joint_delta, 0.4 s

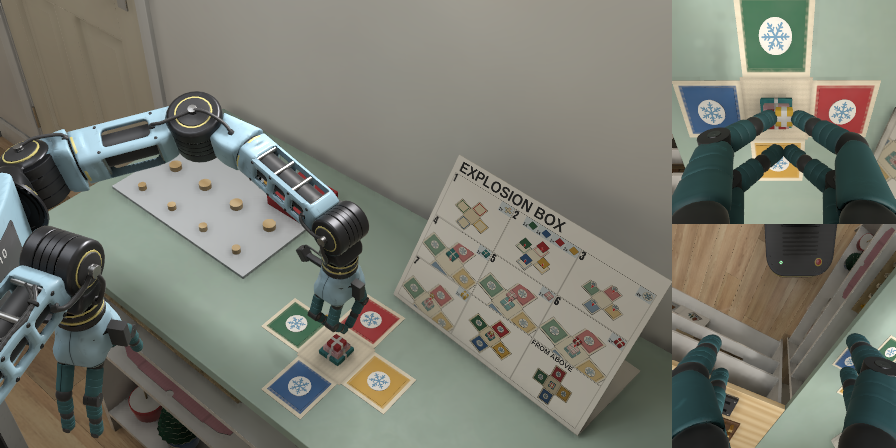R joints 128 40 -91 117 126 -98 -11, 333 -103 294, 0 0 -100, 0 100 0, 112, tips 19 -66 131, 19 66 131, -19 66 131, -19 -66 131. L joints 102 33 -114 69 -74 78 91, 578 232 80, -1 1 -100, 51 86 0, 12, tips 18 14 131, 19 -14 131, -19 -8 129, -19 7 129. Torso joints 632. Base. Camera 738 -625 1121, -14 72 -68, 98 19 0

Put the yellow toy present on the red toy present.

R500501500500500500500500 L487449509447505501505488t500495498i500508497m500501500r500499500 B500500500
